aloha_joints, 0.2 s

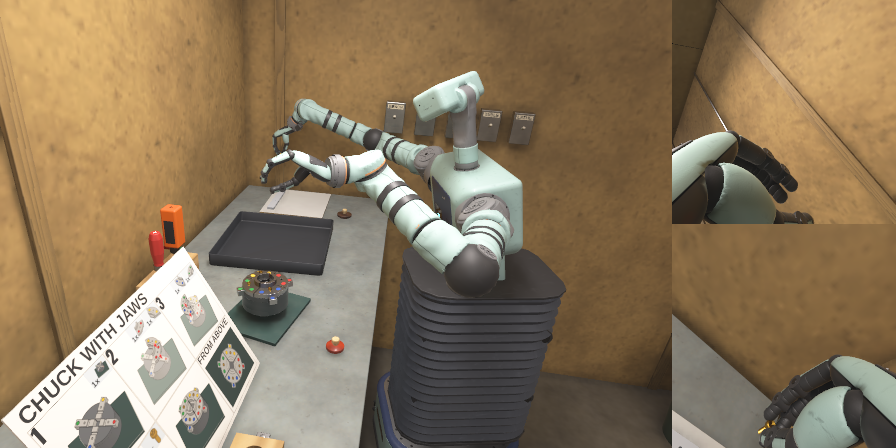R joints 68 80 -26 58 96 -88 35, 618 -586 194, 0 0 -100, 95 -32 0, 2, tips 13 31 104, 20 47 105, 6 43 106. L joints 70 86 -26 125 49 -89 105, 592 319 385, 81 12 -58, -54 -25 -81, 20, tips 13 -23 105, 17 -56 105, 3 -55 105. Torso joints 158. Base. Camera 530 1146 678, -8 -91 -41, -100 6 6
[1.227, 1.507, -0.454, 2.175, 0.864, -1.556, 1.832, 0.24, 0.013, -0.023, 0.105, 0.017, -0.056, 0.105, 0.003, -0.055, 0.105, 1.182, 1.393, -0.445, 1.005, 1.671, -1.534, 0.611, 0.02, 0.013, 0.031, 0.104, 0.020, 0.047, 0.105, 0.006, 0.043, 0.106, 0.158, 0.000, 0.000, 0.000]

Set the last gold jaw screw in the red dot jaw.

[1.227, 1.507, -0.454, 2.175, 0.864, -1.555, 1.832, 0.25, 0.013, -0.023, 0.105, 0.017, -0.056, 0.105, 0.003, -0.055, 0.105, 1.314, 1.368, -0.409, 0.964, 1.812, -1.698, 0.430, 0.00, 0.013, 0.033, 0.104, 0.020, 0.046, 0.105, 0.006, 0.043, 0.105, 0.158, 0.000, 0.000, 0.000]
